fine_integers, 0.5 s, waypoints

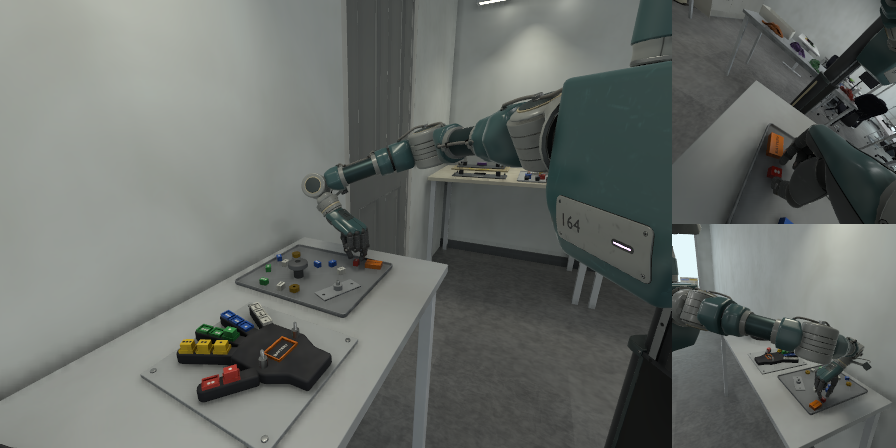R 350 -487 34, -6 4 -100, -81 58 7, 9, tips 15 29 124, 15 64 125, 6 43 74, -10 40 66, -22 39 60. Base. Camera 385 355 407, 2 -95 -31, -100 -1 -3
34969,-48660,3366,14154,-27642,-971,920,1488,2945,12414,1549,6396,12548,623,4333,7407,-1019,3986,6628,-2162,3889,5982,0,0,0

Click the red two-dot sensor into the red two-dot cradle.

34992,-48564,2332,14179,-27600,-904,912,1496,2921,12418,1531,6332,12544,611,4359,7347,-1024,3976,6624,-2113,3908,5934,-25,-48,-4
